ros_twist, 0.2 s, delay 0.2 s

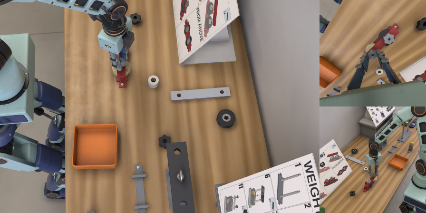R 375 67 76, 0 -1 -100, 50 86 0, 29. Base. Camera 426 -569 1183, 5 39 -92, 100 -10 1

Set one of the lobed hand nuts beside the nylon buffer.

twist: {linear: {x: 0.000, y: -0.002, z: 0.001}, angular: {x: -0.01, y: 0.00, z: 1.04}}
gripper: {position: 0.019}
cmd_vel: {linear: {x: 0.000, y: 0.000}, angular: {z: 0.00}}
